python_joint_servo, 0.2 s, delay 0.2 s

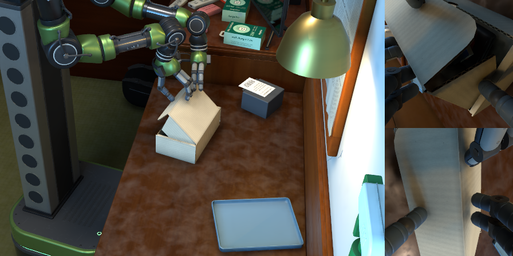R joints -42 0 94 10 -104 47, 399 37 856, 44 -3 -90, 90 -5 44, 48, tips 0 -33 145, 12 33 146, -12 32 146. L joints 6 -10 93 13 -76 -83, 437 123 832, 27 -77 -58, -9 58 -81, 65, tips 0 42 146, 12 -40 147, -12 -41 147. Torso joints 733. Base. Camera 916 -1475 1955, -23 76 -61, 94 33 4
right.servo_j([-0.740, 0.007, 1.639, 0.179, -1.814, 0.826])
right.gripper.move(0.048)
right.move_thumb(0.000, -0.033, 0.145)
right.move_index(0.012, 0.033, 0.146)
right.move_middle(-0.012, 0.032, 0.146)
left.servo_j([0.105, -0.181, 1.631, 0.234, -1.332, -1.455])
left.gripper.move(0.065)
left.move_thumb(0.000, 0.042, 0.146)
left.move_index(0.012, -0.040, 0.147)
left.move_middle(-0.012, -0.041, 0.147)
torso.move(0.733)
base.move(0.000, 0.000, 0.000)

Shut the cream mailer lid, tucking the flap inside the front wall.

right.servo_j([-0.738, 0.009, 1.629, 0.178, -1.805, 0.822])
right.move_index(0.012, 0.032, 0.146)
right.move_middle(-0.012, 0.032, 0.147)
left.servo_j([0.109, -0.170, 1.622, 0.239, -1.350, -1.447])
left.move_index(0.012, -0.038, 0.146)
